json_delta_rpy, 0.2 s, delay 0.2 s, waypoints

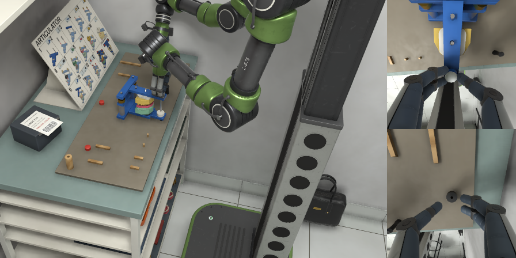R 482 -396 927, 0 0 -100, 1 -100 0, 34, tips 0 -26 146, 12 25 147, -12 25 146. L 396 -81 994, 0 2 -100, -17 -98 -2, 16, tips 0 18 144, 12 -14 146, -12 -15 146. Base. Camera 102 1089 1947, 10 -72 -68, -97 -21 8

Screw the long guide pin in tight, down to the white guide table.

{"right": {"position": {"x": -0.3, "y": 0.6, "z": 0.6}, "rotation": {"roll": -0.1, "pitch": -0.1, "yaw": -0.5}, "grip": 0.26, "thumb": {"thumb_x": 0.0, "thumb_y": 0.1, "thumb_z": 0.0}, "index": {"index_x": 0.0, "index_y": -0.2, "index_z": -0.1}, "middle": {"middle_x": 0.0, "middle_y": -0.2, "middle_z": 0.0}}, "left": {"position": {"x": -0.5, "y": -1.1, "z": 1.5}, "rotation": {"roll": -1.0, "pitch": 0.2, "yaw": -50.6}, "grip": 0.01, "thumb": {"thumb_x": 0.0, "thumb_y": -1.3, "thumb_z": -0.7}, "index": {"index_x": 0.0, "index_y": 0.9, "index_z": -0.7}, "middle": {"middle_x": 0.0, "middle_y": 1.8, "middle_z": -0.8}}, "base": {"forward": -0.7, "left": 0.2, "turn_left": 0.0}}
